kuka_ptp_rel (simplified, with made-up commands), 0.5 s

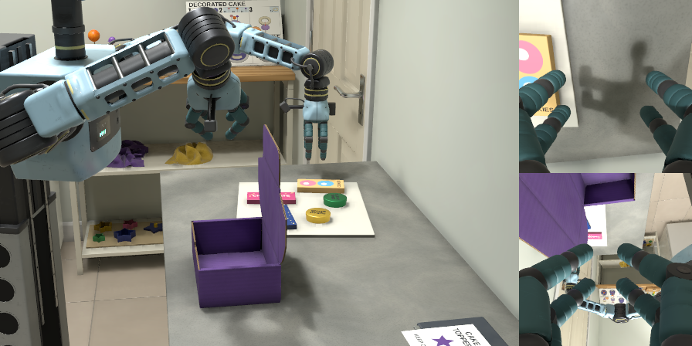R joints 134 73 -109 92 -38 98 24, 416 -283 325, -5 64 -77, -99 -10 -3, 20, tips 19 -18 131, 19 18 131, -19 18 131, -19 -18 131. L joints 112 51 -123 78 -73 77 117, 545 353 80, 0 0 -100, -11 99 0, 69, tips 19 43 131, 19 -42 131, -19 -42 131, -19 42 131. Torso joints 694. Base. Camera 642 -1481 679, -12 93 -34, 99 13 0

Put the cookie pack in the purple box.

R: PTP_REL {A1 -0.07, A2 -0.51, A3 -0.01, A4 0.02, A5 0.07, A6 -0.33, A7 0.28}
L: PTP_REL {A1 -0.30, A2 -0.01, A3 -0.05, A4 -0.52, A5 0.02, A6 -0.09, A7 -0.50}
L: GRIP(68.5)
SET_base({forward -34.7, left -83.2, turn_left -2.38})
